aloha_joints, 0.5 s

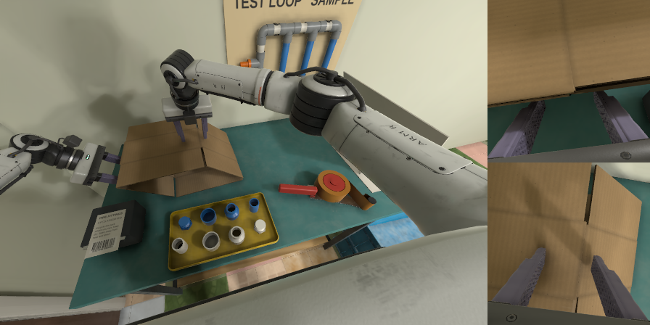R joints 88 -3 -87 50 -104 77 51, 627 47 947, 28 9 -95, 6 -100 -7, 66. L joints 64 44 -70 51 -61 77 -91, 571 265 852, 5 -68 -73, -100 -6 0, 69. Torso joints 373. Base. Head -14 50. Camera 144 -19 1337, 62 -16 -77, -24 -97 0
[1.124, 0.771, -1.226, 0.881, -1.070, 1.340, -1.594, 0.54, 1.536, -0.054, -1.514, 0.878, -1.815, 1.350, 0.897, 0.52, 0.373, 0.000, 0.000, 0.000, -0.245, 0.874]

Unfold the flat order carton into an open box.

[1.125, 0.771, -1.227, 0.883, -1.070, 1.340, -1.593, 0.54, 1.537, 0.118, -1.460, 1.048, -1.776, 1.331, 0.898, 0.51, 0.373, 0.000, 0.000, 0.000, -0.245, 0.874]
